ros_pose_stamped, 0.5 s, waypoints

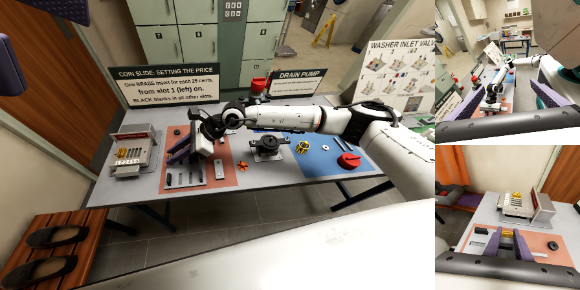R 451 78 38, 8 78 -62, 99 -11 0, 31. L 295 73 426, 7 -89 -45, -100 -9 2, 128. Base. Head -13 52. Camera 144 -17 452, 61 -14 -78, -22 -98 0
right_pose: {position: {x: 0.4506, y: 0.0776, z: 0.0377}, orientation: {x: -0.670, y: -0.601, z: -0.324, w: 0.291}}
right_gripper: {position: 0.0314}
left_pose: {position: {x: 0.2948, y: 0.0726, z: 0.4264}, orientation: {x: 0.634, y: -0.568, z: 0.381, w: 0.361}}
left_gripper: {position: 0.1280}
base: {forward: 0.0000, left: 0.0000, turn_left: 0.000}
head: {pan: -0.221, tilt: 0.900}

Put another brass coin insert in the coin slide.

right_pose: {position: {x: 0.4525, y: 0.0822, z: 0.0716}, orientation: {x: -0.671, y: -0.604, z: -0.321, w: 0.284}}
right_gripper: {position: 0.0000}
left_pose: {position: {x: 0.2950, y: 0.0728, z: 0.4268}, orientation: {x: 0.634, y: -0.568, z: 0.381, w: 0.361}}
base: {forward: -0.0004, left: 0.0001, turn_left: 0.000}
